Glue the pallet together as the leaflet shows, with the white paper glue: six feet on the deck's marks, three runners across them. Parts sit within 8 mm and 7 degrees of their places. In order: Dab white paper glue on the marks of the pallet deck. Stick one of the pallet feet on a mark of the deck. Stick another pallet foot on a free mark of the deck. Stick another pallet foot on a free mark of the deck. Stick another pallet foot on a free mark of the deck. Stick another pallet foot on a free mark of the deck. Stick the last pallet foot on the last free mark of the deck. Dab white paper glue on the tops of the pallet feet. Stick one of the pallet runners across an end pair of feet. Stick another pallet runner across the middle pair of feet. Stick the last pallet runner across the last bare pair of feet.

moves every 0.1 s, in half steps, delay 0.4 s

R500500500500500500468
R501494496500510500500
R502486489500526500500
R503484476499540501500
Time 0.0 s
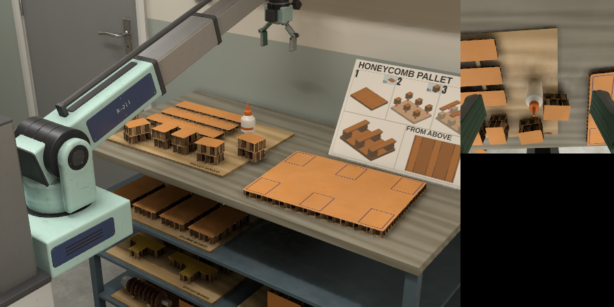C524 R533638754500600500578500438096e518589735

R504490466499548501500
R505500459497550503500
R505510456497550503500
R504518455497550506500
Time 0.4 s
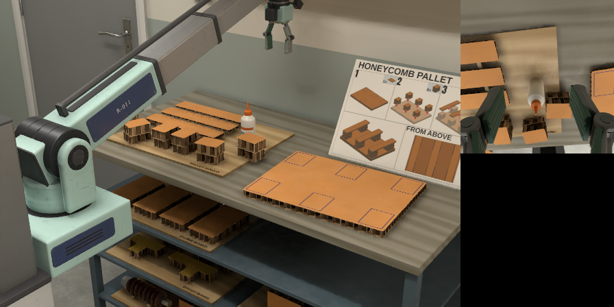C524 R534637753500600500573500432064e519588734

R504522455497550506500
R504526455498552509500
R504528455496550510500
R502532456496550513500
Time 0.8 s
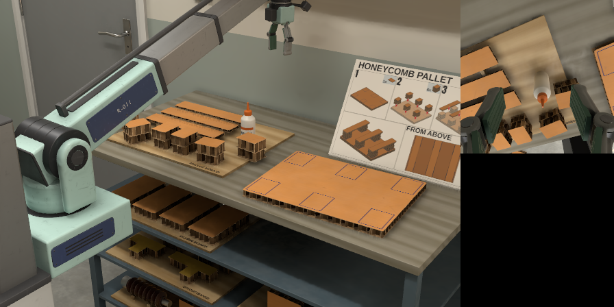C524 R534638745498600499549500413064e520588728

R501536455496548513500
R500538456496548516500
R498540458499548518500
R500540456499548521500
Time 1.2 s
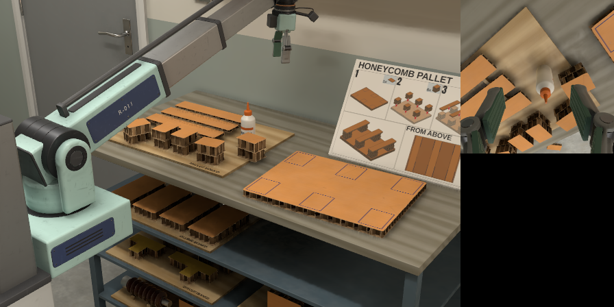C524 R535642738492600499522500402064e523592721

R497544456502546524500
R494548456503544527500
R493550458505542529500
R491552462507540531500
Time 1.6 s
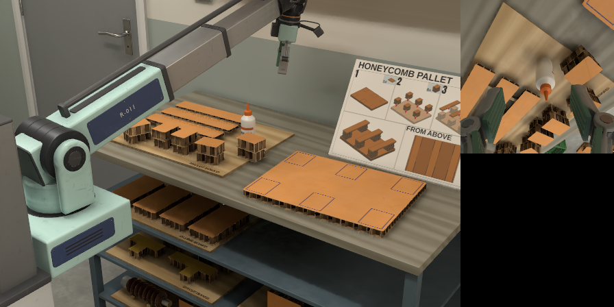C524 R535648731483598501495500400064e527599713

R490554464511538532500
R486554468514534535500
R485556470516532536500
R482558475519528539500
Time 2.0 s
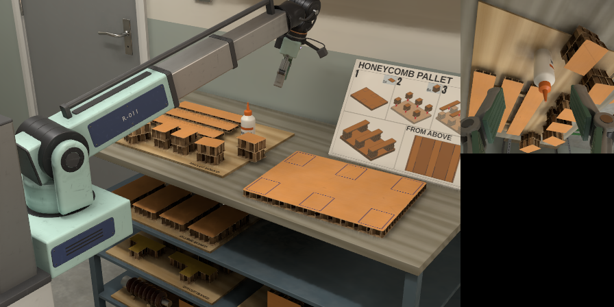C524 R534655725471595508474500404064e532605705

R481558480521526539500
R480558484523524540500
R477556490524520539500
R474554495526518540500
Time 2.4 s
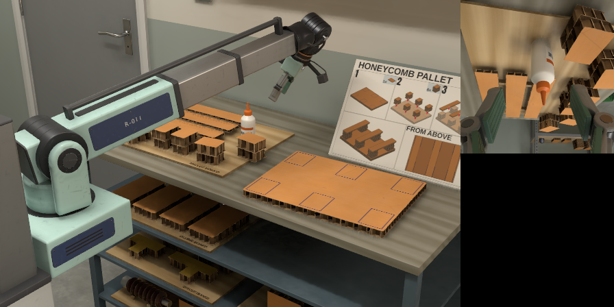C524 R531666719454585524454500411064e538620690

R472552501529514540500
R471550505530512541500
R471548511530510541500
R470544515530506541500
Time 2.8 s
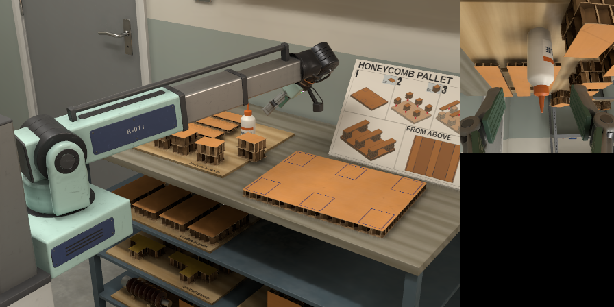C524 R527675717441569541443500418064e540637680

R470540518531504540500
R475530515525502531500
R486518509516502521500
hold
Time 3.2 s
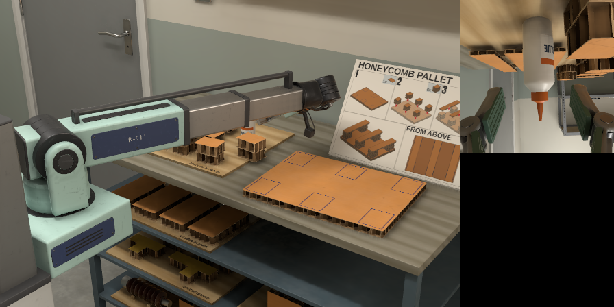C524 R522683719430546555438500421064e541655674

hold
hold
hold
R478508515501496501500
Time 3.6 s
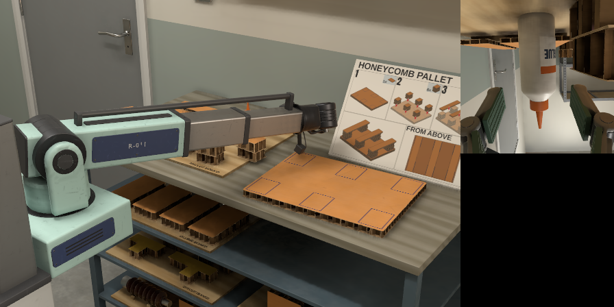C524 R519686721425529560437500422064e541667673

R459514530503492503500
R442520542503488506500
R441520544503488506500
R446518538503490506500
R457516532503492503500
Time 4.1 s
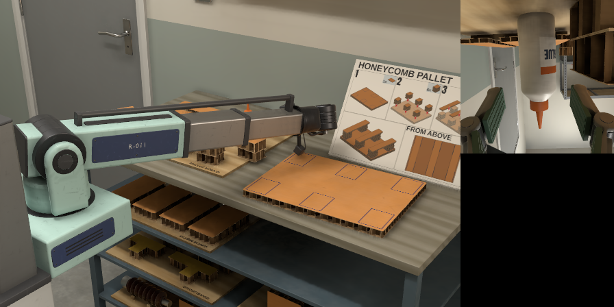C524 R518687722425528559438500421064e539668675

R474510519
hold
R494502503
hold
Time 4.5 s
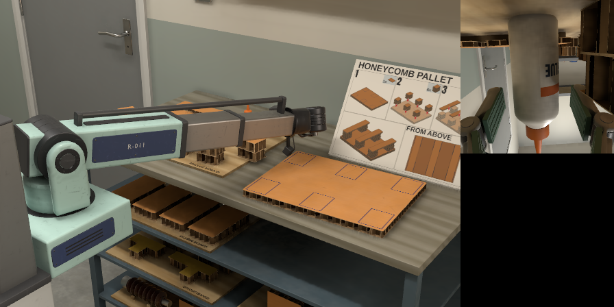C524 R509690728420525555443500418064e534672683

hold
hold
R500500500500500500469
hold
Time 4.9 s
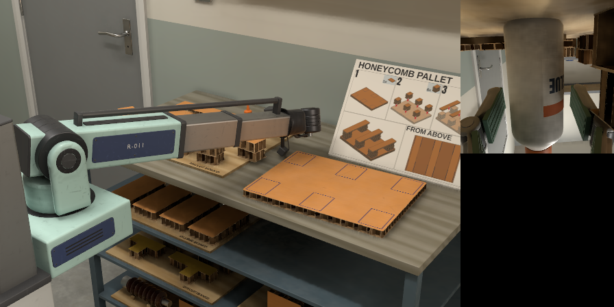C524 R507691730419525554444500417064e533673685

hold
hold
hold
hold
R504488501499500499500
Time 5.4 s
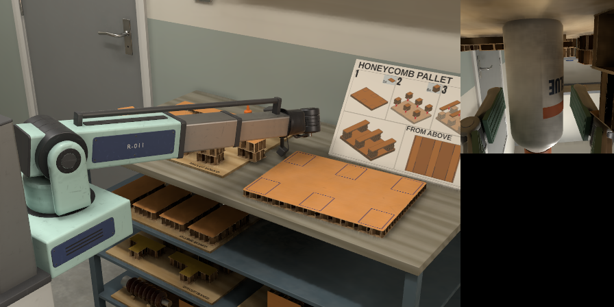C524 R506691730419525554444500417055e533673685

R510464501497502494500
R524438498491504486500
R540416486483508477500
R558410469477510468500
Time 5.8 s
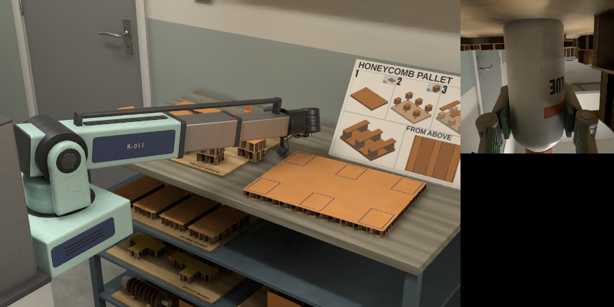C524 R506691730420525554444500417041e533673685

R573414447473512464500
R581426430472514463500
R586440413472514463500
R584454403472512463500
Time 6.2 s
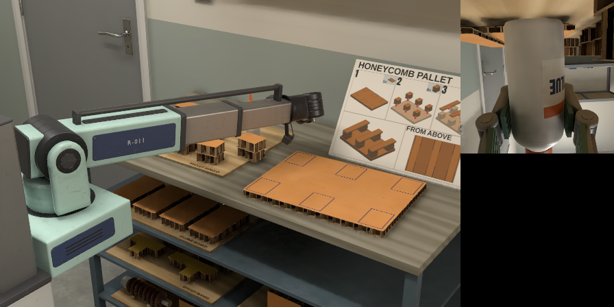C524 R511682729423534554442500418041e534663684

R585464396469512463500
R583474392469512463500
R582482388467514465500
R579488385467514465500
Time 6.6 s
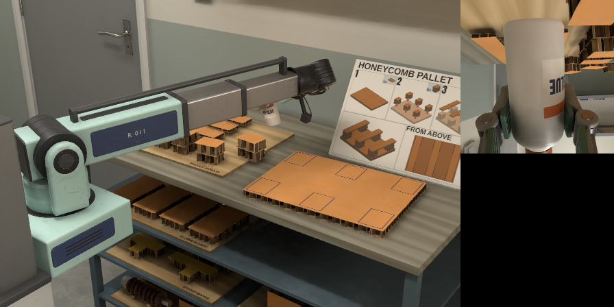C524 R525669716439560552436500423041e539636673

R577492384466512466500
R576496382465512465500
R577500381463512466500
R574504378463512466500
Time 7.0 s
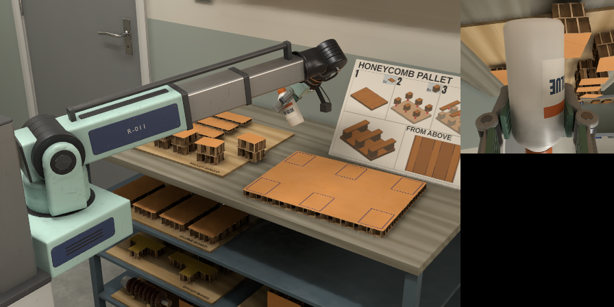C524 R538665698456579543430500428041e542624662

R574508378463512469500
R571510378463512469500
R570512377460514469500
R567516377460514469500
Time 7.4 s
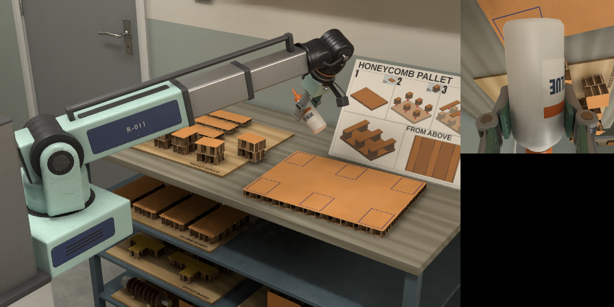C524 R550665679475592529425500434041e543617652

R567518374460514469500
R566522376459512471500
R566524376459512471500
R563526376458512472500
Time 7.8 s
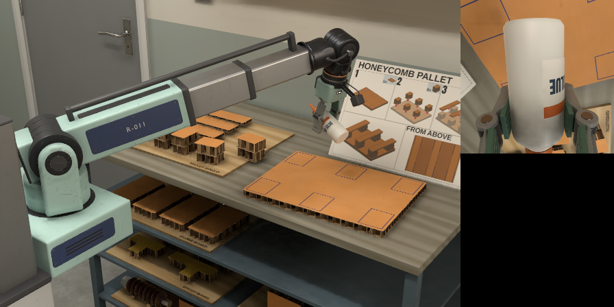C524 R562667659492599510420500439041e543615644

R560528376459512473500
R557530376458512475500
R556534375458512475500
R553540375457512476500
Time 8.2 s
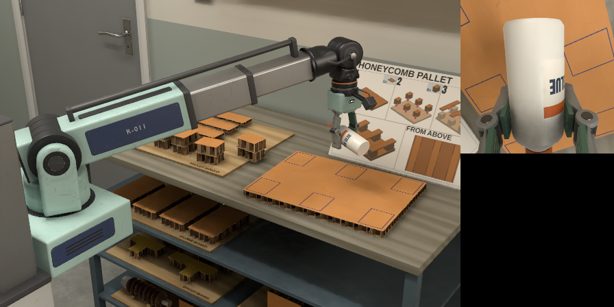C524 R572670639508599488416500445041e544618637

R550542375457512476500
R544550375457514476500
R537554377455512478500
R526562386457512479500
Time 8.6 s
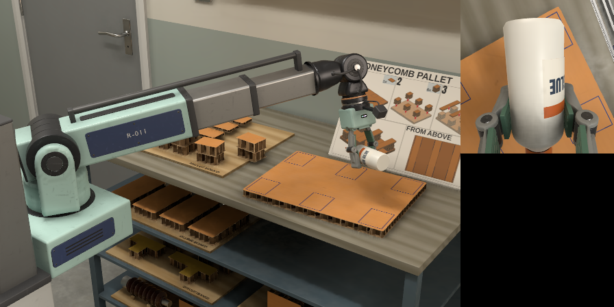C524 R581675619519592465413500451041e546626631

R514568396458512481500
R504568416464510483500
R493564439470508486500
R489548462478504491500
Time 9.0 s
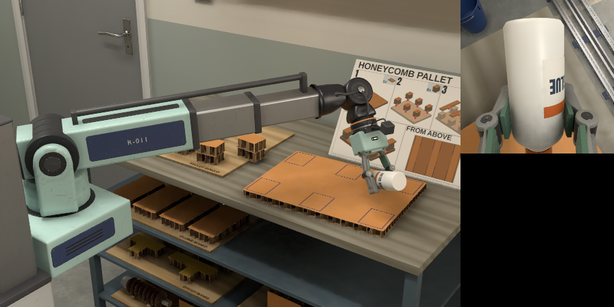C524 R587682601525580445409500457041e548636626

R489530482
hold
hold
hold
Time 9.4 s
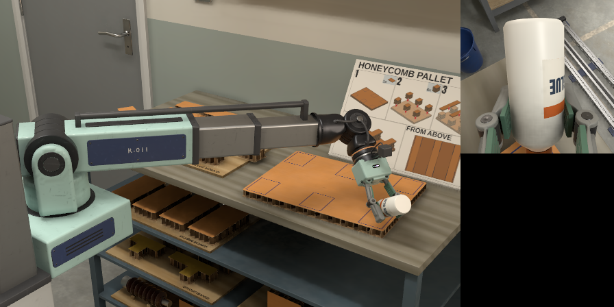C524 R587693587529564428407500463041e547655621

hold
hold
R500502500
R500504500
R500506500
